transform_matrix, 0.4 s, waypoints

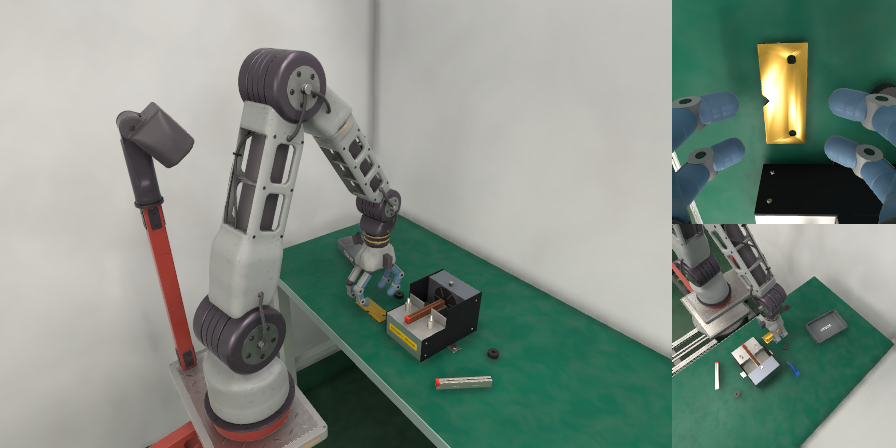R 683 82 48, -3 1 -100, 100 -1 -3, 57, tips 18 -36 137, 18 37 137, -18 37 137, -18 -37 137. Base. Camera 119 -625 715, 48 74 -46, 83 -56 -3
matrix: 0.007 0.999 -0.032 0.683 1.000 -0.007 0.008 0.082 0.008 -0.032 -0.999 0.048; gripper: 0.057; thumb: 0.018 -0.036 0.137; index: 0.018 0.037 0.137; middle: -0.018 0.037 0.137; ring: -0.018 -0.037 0.137
base: 0.000 0.000 0.000

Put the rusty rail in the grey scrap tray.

gripper: 0.126; thumb: 0.019 -0.074 0.147; index: 0.018 0.074 0.147; middle: -0.018 0.073 0.147; ring: -0.018 -0.074 0.147
